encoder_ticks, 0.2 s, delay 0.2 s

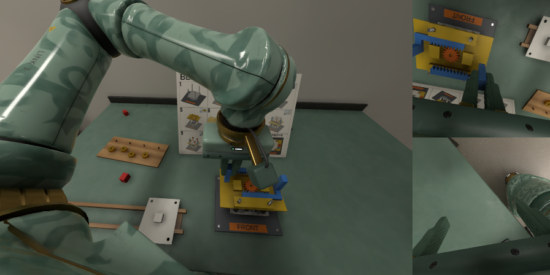R joints 111 78 -74 125 158 -138 15, 387 -350 198, 1 0 -100, -100 5 -1, 110. L joints 127 27 -94 128 141 -100 155, 354 73 171, 2 1 -100, -42 91 0, 11. Torso joints 231. Base. Head 29 46. Camera 185 39 445, 61 33 -72, 48 -88 0
3309,2936,1205,3475,3844,479,2223,110,3495,2359,978,3507,3656,906,3811,11,231,0,0,2048,2373,2569

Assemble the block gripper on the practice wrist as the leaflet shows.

3312,2935,1205,3475,3847,477,2225,110,3527,2301,918,3557,3554,949,3886,0,230,0,0,2048,2372,2570
